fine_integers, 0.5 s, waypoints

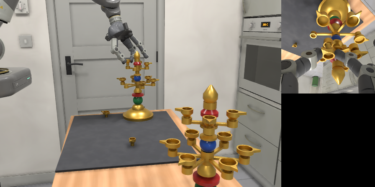R 607 161 292, 26 -29 -92, 76 65 0, 20, tips 0 -22 176, 30 95 176, 0 21 178, -30 95 176. Base. Camera 616 -1077 438, 4 97 -25, 100 -5 -2
60736,16053,29182,11514,25154,-2304,2001,0,-2189,17599,3034,9475,17599,0,2142,17825,-3034,9530,17582,0,0,0

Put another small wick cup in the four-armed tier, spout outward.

60678,16016,28122,11579,25128,-2314,535,0,-1328,17309,3034,9523,17586,0,861,17330,-3034,9555,17573,-2,0,0
